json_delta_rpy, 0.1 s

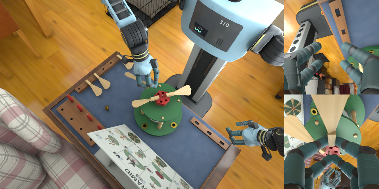R 429 -38 236, 2 42 -91, -94 -29 -16, 5, tips 19 -11 129, 19 11 130, -19 6 130, -19 -4 130. L 314 323 147, -16 -41 -90, 93 -35 0, 33, tips 19 24 131, 19 -25 131, -19 -25 131, -19 24 131. Base. Camera 727 169 884, -34 -28 -90, -68 73 3

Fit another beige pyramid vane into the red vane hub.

{"right": {"position": {"x": -1.5, "y": 11.6, "z": 1.7}, "rotation": {"roll": 1.4, "pitch": 2.3, "yaw": -3.4}, "grip": 0.00}}
